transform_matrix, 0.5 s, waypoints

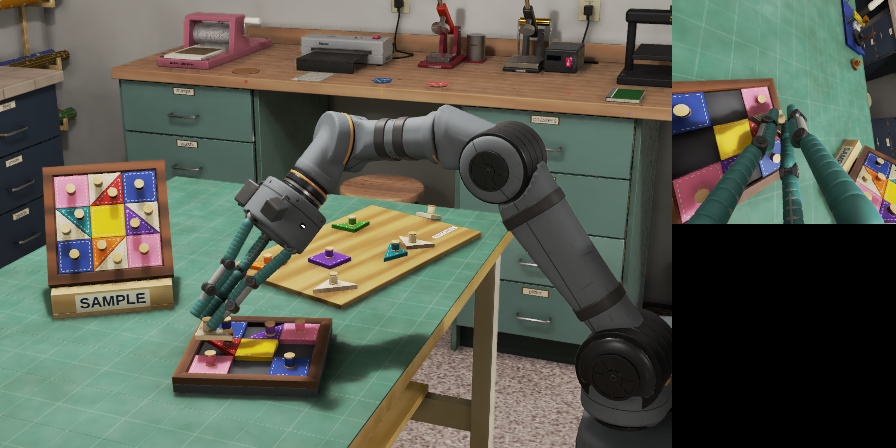R 637 255 76, 43 58 -69, 42 55 72, 16. Camera 7 1317 641, 36 -87 -34, -93 -38 -2
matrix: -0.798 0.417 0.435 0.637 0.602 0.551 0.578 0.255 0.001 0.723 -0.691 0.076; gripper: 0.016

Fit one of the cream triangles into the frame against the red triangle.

matrix: -0.798 0.417 0.436 0.637 0.603 0.551 0.577 0.254 0.000 0.723 -0.691 0.060; gripper: 0.000
